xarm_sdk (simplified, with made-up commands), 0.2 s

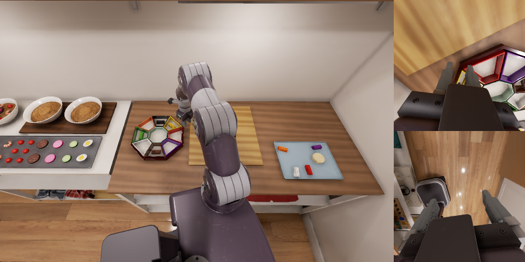R 380 -444 253, 0 0 -100, 0 -100 0, 94. L 16 641 87, 0 1 -100, -77 -64 -1, 30. Base. Head 78 56. Camera -45 71 843, 12 55 -83, 98 -21 0
right.set_servo_cartesian([379.9, -444.2, 253.1, 179.9, 0.0, 0.0])
right.set_gripper_position(850)
left.set_servo_cartesian([15.6, 640.7, 86.5, -179.5, 0.6, -50.1])
left.set_gripper_position(268)
base.move(0.0, 0.0, 0.0)
head.move(78.0, 56.0)

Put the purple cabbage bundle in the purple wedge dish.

right.set_servo_cartesian([380.1, -444.4, 253.0, 180.0, 0.1, 0.0])
left.set_servo_cartesian([73.5, 613.9, 88.3, -179.6, -0.1, -45.5])
base.move(0.0, -0.1, 0.0)
head.move(77.9, 56.0)
